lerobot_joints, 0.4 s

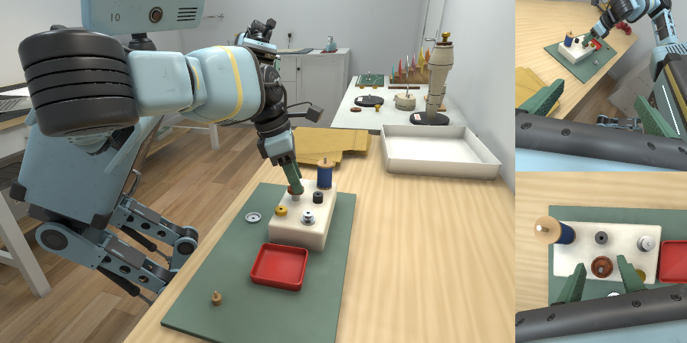R joints -12 121 48 124 88 -68 -112, 494 -306 108, 33 -4 -94, -13 -99 0, 49. L joints 106 48 -43 111 -53 71 -14, 446 102 281, -11 -89 -44, -96 -2 29, 110. Torso joints 314. Camera 397 -863 420, 2 89 -45, 100 -6 -6
{"right_j1.pos": -12.2, "right_j2.pos": 120.8, "right_j3.pos": 47.7, "right_j4.pos": 124.0, "right_j5.pos": 88.5, "right_j6.pos": -68.4, "right_j7.pos": -112.1, "right_grip.pos": 44, "left_j1.pos": 105.5, "left_j2.pos": 48.0, "left_j3.pos": -43.4, "left_j4.pos": 111.3, "left_j5.pos": -53.2, "left_j6.pos": 71.5, "left_j7.pos": -13.9, "left_grip.pos": 100, "t1.pos": 314.1}

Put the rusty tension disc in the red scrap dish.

{"right_j1.pos": -13.2, "right_j2.pos": 120.8, "right_j3.pos": 46.9, "right_j4.pos": 124.4, "right_j5.pos": 87.0, "right_j6.pos": -67.3, "right_j7.pos": -111.2, "right_grip.pos": 44, "left_j1.pos": 105.5, "left_j2.pos": 48.0, "left_j3.pos": -43.4, "left_j4.pos": 111.3, "left_j5.pos": -53.2, "left_j6.pos": 71.5, "left_j7.pos": -13.9, "left_grip.pos": 100, "t1.pos": 314.2}
